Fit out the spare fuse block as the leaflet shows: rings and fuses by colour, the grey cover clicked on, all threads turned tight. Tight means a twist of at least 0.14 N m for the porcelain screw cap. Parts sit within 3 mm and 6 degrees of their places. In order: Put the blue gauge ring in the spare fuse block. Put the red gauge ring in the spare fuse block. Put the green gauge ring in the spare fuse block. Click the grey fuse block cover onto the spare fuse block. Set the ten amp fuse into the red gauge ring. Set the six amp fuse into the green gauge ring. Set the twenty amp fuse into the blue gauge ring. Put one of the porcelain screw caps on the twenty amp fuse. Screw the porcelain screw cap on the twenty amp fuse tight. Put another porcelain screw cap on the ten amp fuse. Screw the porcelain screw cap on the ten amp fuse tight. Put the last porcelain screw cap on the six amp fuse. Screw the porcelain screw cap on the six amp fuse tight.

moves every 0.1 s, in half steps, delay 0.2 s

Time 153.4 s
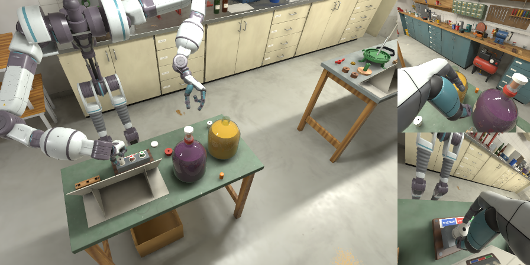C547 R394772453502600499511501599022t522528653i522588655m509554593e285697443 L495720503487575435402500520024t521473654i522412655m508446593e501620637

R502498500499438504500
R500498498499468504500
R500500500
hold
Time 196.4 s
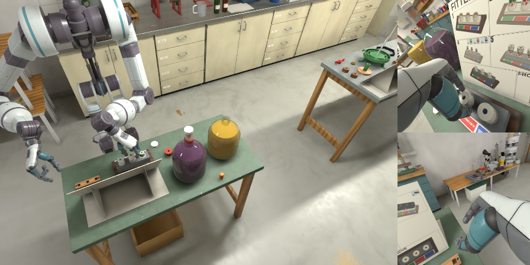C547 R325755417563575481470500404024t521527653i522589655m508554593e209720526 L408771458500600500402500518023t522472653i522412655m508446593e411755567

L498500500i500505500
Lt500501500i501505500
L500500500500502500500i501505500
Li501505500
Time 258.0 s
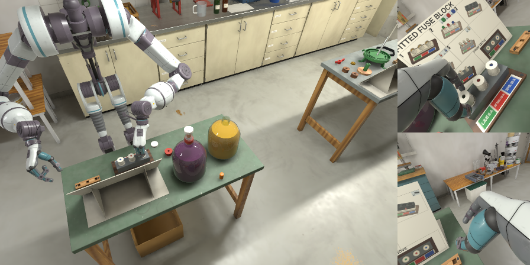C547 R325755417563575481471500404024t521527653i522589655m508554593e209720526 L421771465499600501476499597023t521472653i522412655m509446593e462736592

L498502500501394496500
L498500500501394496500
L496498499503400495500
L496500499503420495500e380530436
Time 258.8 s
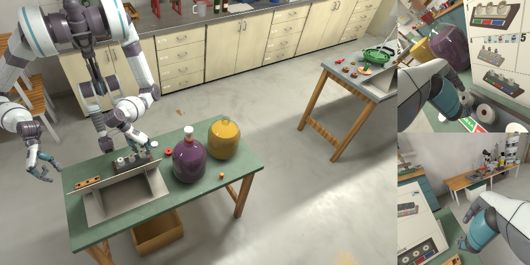C547 R325755417563575481470500404024t521527653i522589655m508554593e209720526 L421771465499600499401499511023t521472653i522412655m509446593e417755574

hold
hold
hold
L498500500
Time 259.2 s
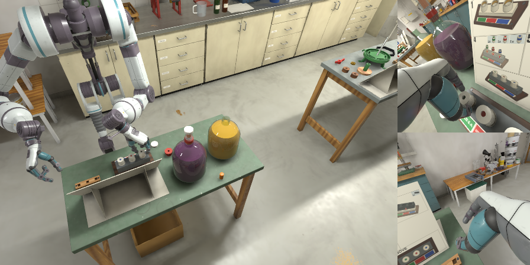C547 R325755417563575481470500404024t521527653i522589655m508554593e209720526 L421771465500600500400500507023t521472653i522412655m509446593e411756573

L498502500
hold
hold
hold
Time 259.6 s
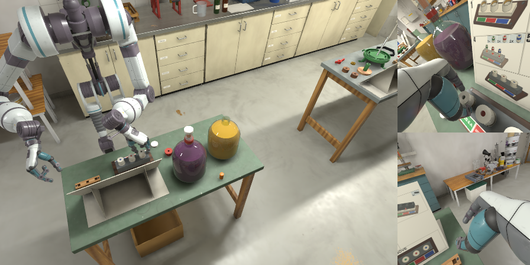C547 R325755417563575481470500404024t521527653i522589655m508554593e209720526 L421771465501600500400501507023t521472653i522412655m509446593e411756573

L500498500t500498500i500502500
L500498498500502502500t500495500i500505500
Li501505500
L502500500498502500500t500501500i501506500
Lt500501500i500505500
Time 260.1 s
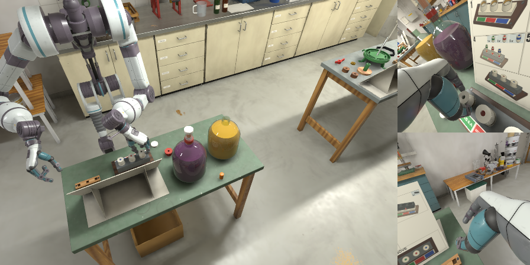C547 R325755417563575481470500404024t521527653i522589655m508554593e209720526 L421771465500600501400500507019t521470653i523415655m509446593e411756573

L500500502500502500500i500506500
Lt500494499i500503499
L500500500500504500500t501488497i501509497m500500497
L500500500500514500500t501482496i502514495m500501496
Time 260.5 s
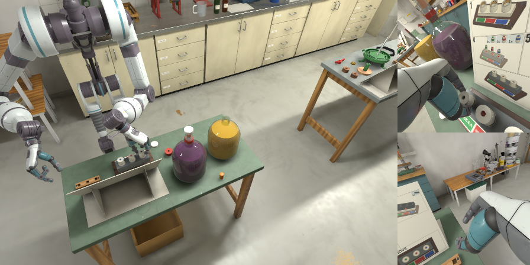C547 R325755417563575481470500404024t521527653i522589655m508554593e209720526 L421771465500600500400500508018t521471653i523419655m509446593e412756574

L500500500500530500500i503515495m500501496
L500498498500560500500i502516496m500500496
L502498498500588500500m500500496e605480567
L502500500498602500500m500500496
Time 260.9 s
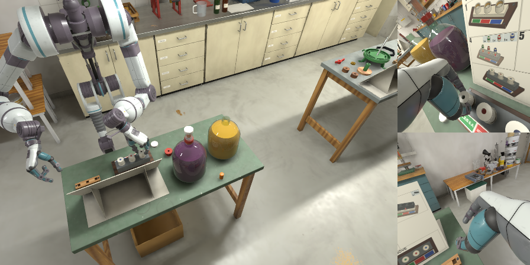C547 R325755417563575481470500404024t521527653i522589655m508554593e209720526 L421771465500600500402500519015t521468653i523420654m509447589e415756576

L502500500498606502500t502484496m500500496e639452572
L500500500499606504500
L500498500499606504500m500500496
L500500500499606504500e639414529
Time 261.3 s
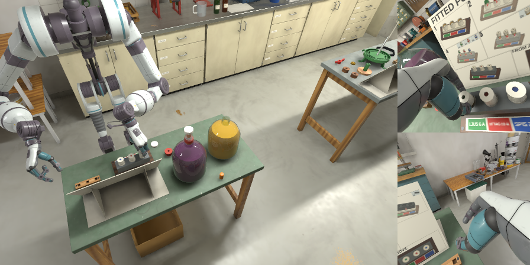C547 R325755417563575481471500404024t521527653i522589655m508554593e209720526 L421771465502600501434500575015t522468653i523420655m509446584e438750589

L500500500499606504500
L500498500499602504500t500484496m500498498
L500498500499598506500
L502498500501596506500
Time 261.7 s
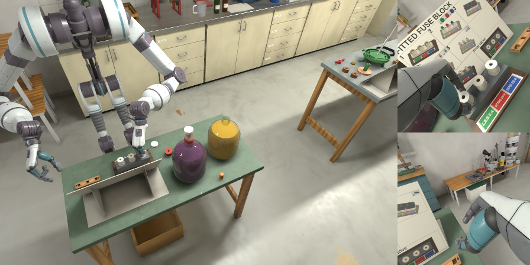C547 R325755417563575481470500404024t521527653i522589655m508554593e209720526 L420772464502600501503499600015t522468653i523420655m509446580e465734594

L502498500501594504500e550442446
L502498500503592503500
L500498500503594503500
L502500500502598502500
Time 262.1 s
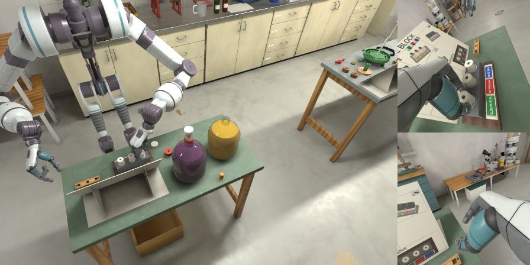C547 R325755417563575481470500404024t521527653i522589655m508554593e209720526 L420772465502600499566499576016t522468653i523420655m509444579e480719587

L502498500502602502500
L500498500502604502500
L500498500504606499500
L502498500503606497500
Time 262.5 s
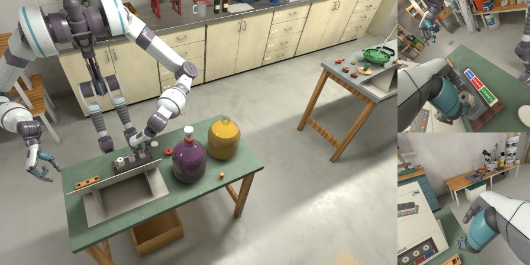C547 R325755417563575481470500404024t521527653i522589655m508554593e209720526 L420772465500600499599500517016t522468653i523420655m509444579e482714571

L502498498503606497500
L500498498503598497500e473468404
L500498498503574497500e488460425
L502498498502546498500e499460449
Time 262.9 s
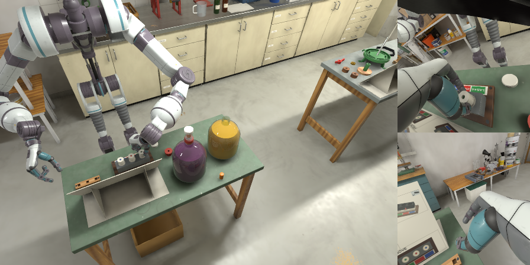C547 R325755417563575481470500404024t521527653i522589655m508554593e209720526 L420772465499600499584500446016t521468653i523420655m509444579e477710551

L502498498502520498500
hold
hold
Lt499485497i503517495
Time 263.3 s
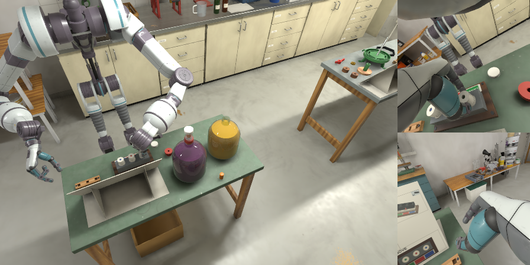C547 R325755417563575481470500404024t521527653i522589655m508554593e209720526 L420772465499600500559500419016t522468653i523419655m509444579e476704540

Lt500491498i502511497
Lt500499500i500502500
Lt500501500i499500500
Li499500500
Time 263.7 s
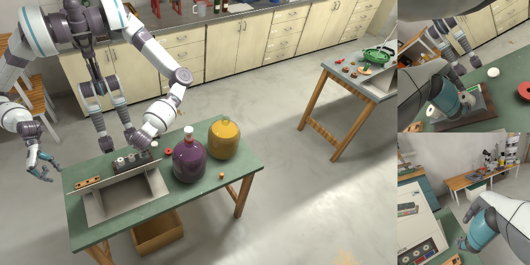C547 R325755417563575481470500404024t521527653i522589655m508554593e209720526 L420772465500600500559500419016t522468653i523419655m509444579e476704540

L500500500t500501500i500500499
L500500500500496500500t500501500
L500500500500490500500t500504500i499497500
L500500500500476500500t500505500i499493500m500501506
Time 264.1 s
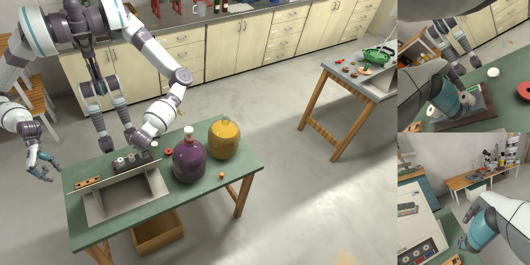C547 R325755417563575481470500404024t521527653i522589655m508554593e209720526 L420772465500600500559500419019t522469653i523417655m509444579e476703540

L500500500500456500500i499494499m500502509
L500500500500426500500t500501500i500498499m500502509
L500500500498406500500t500499500m499500507e533518585
L502500502498396502500t500498500i500501500m499499505
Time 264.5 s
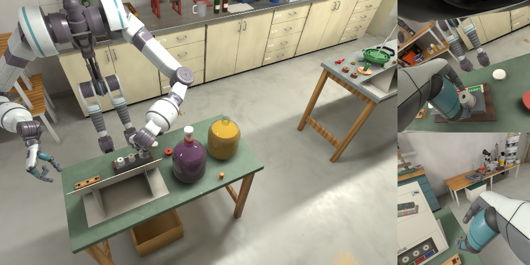C547 R325755417563575481471500404024t521527653i522589655m508554593e209720526 L420772465501600500576500435025t521474653i522411655m509446586e477705544

L502500502498396502500m500500503
L502500500498396502500m500500502
L502500500496396501500
L500500500496402501500m500499501
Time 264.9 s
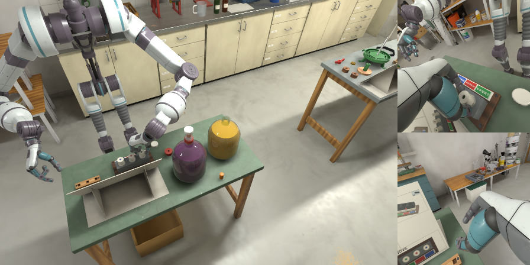C547 R325755417563575481471500404024t521527653i522589655m508554593e209720526 L420772465501600501600499502023t522472653i522411654m509446592e483709561

L500498502496408501500
L500498500496410501500
L500500500496412501500
L498500500496412501500
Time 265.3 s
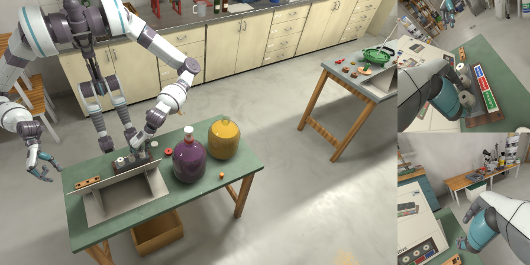C547 R325755417563575481471500404024t521527653i522589655m508554593e209720526 L420772465501600502576498564023t522472653i522411654m509446593e486711579

L500500500496410499500
L500500500498406498500
L500500500498402498500
L500500500497398497500
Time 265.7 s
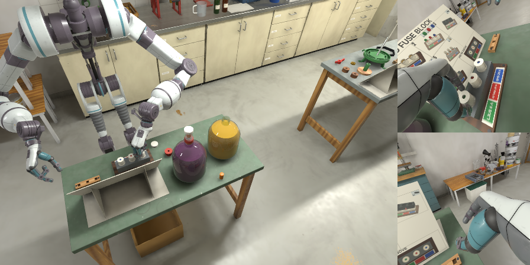C547 R325755417563575481471500404024t521527653i522589655m508554593e209720526 L421772465499600501515499599023t521472653i522411654m509446593e477723592

L500500500499394496500
L498500500501394496500
L498500500501394496500
L498502500501394496500e369564432
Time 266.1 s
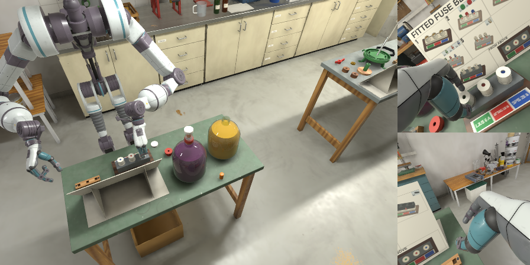C547 R325755417563575481470500404024t521527653i522589655m508554593e209720526 L421772465497600500454499589023t521472653i522411654m509446593e461737592

L498502500503394495500
L498500500503404495500
L496498499503428495500e387526441
L496500501503456495500e386524466
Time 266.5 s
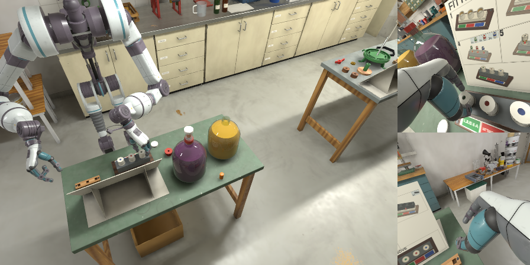C547 R325755417563575481470500404024t521527653i522589655m508554593e209720526 L421772465498600499404498527023t521472653i522411654m509446593e428752578

L498500502503478495500e419516485
hold
L500498500
hold
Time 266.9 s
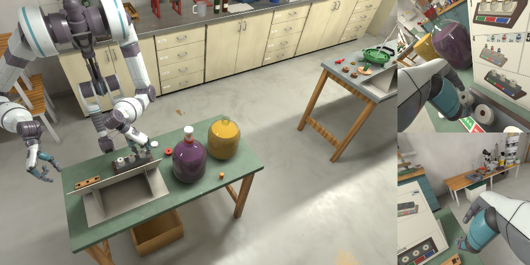C547 R325755417563575481470500404024t521527653i522589655m508554593e209720526 L421772465499600499400499507023t521472653i522411654m509446593e413756574

hold
hold
L498502500502502500500t500496500i500503500
L500502500i500504500
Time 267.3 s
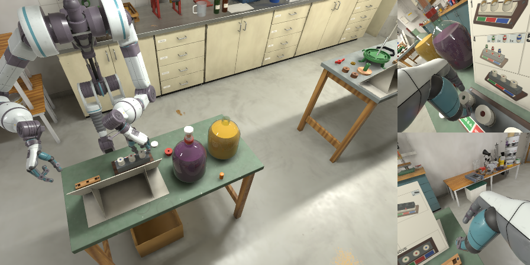C547 R325755417563575481470500404024t521527653i522589655m508554593e209720526 L421772465500600500400500507023t521472653i522411654m509446593e413756573

L502502500500502502500t500496500
L502500500t500501500i501504500
L500500500500502500500i500504500
Li500504500
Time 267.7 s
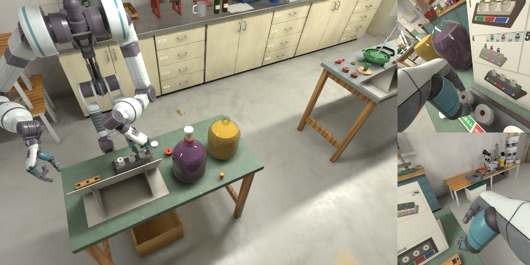C547 R325755417563575481470500404024t521527653i522589655m508554593e209720526 L421772465500600500400500508019t521470653i523415655m509446593e413756573

L500500500500504500500i500504500
L500500500500514500500t500495499
L500500500500530500500t501486497i502511497m500500497
L500500500500560500500t502480495i503518494m500501496
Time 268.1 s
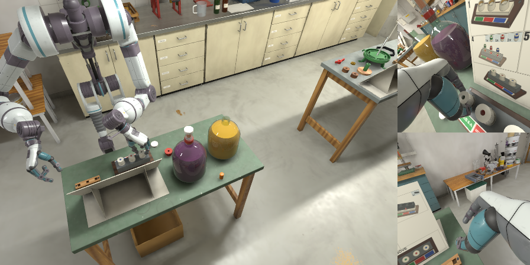C547 R325755417563575481470500404024t521527653i522589655m508554593e209720526 L421772465500600500401500510019t521471653i523419655m509446593e414756574

L502500500500588500500t501480495i503520494m500500496e607478569
L502500500498604502500t502479494i504521493m500500496
L502498500498608502500m500500496e641450572
L500498500499608504500i503520493m500500496
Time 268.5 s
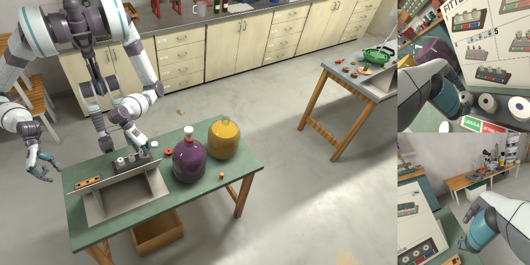C547 R325755417563575481471500404024t521527653i522589655m508554593e209720526 L421772465501600502416500555015t522468653i523420654m509446589e426754582

L500498498499608504500m500500496
L500498498499606504500e637410527
L500498500499606506500m500500496
L500498500499602506500
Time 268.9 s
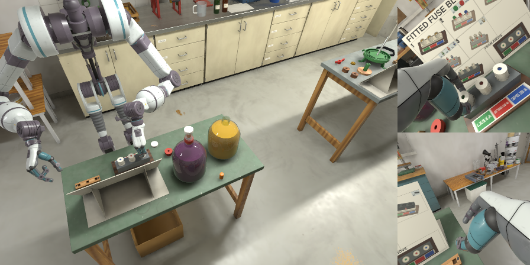C547 R325755417563575481470500404024t521527653i522589655m508554593e209720526 L420772465502600502477499597015t522468653i523420654m509446583e453742593

L500498500499596506500
L500498500499592506500m500499498
L500498500501592506500e548444447
L500498500503594503500
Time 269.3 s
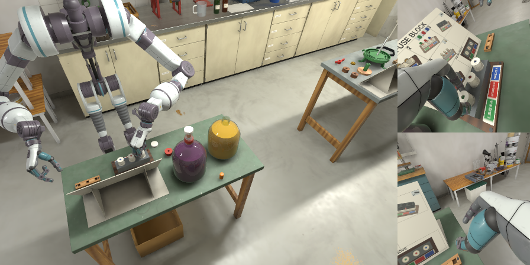C547 R325755417563575481470500404024t521527653i522589655m508554593e209720526 L420773465502600500546499589015t522467652i523420654m509445580e476724592

L500498500503596503500
L500498498503598503500
L500498498502602502500
L500498498502600502500
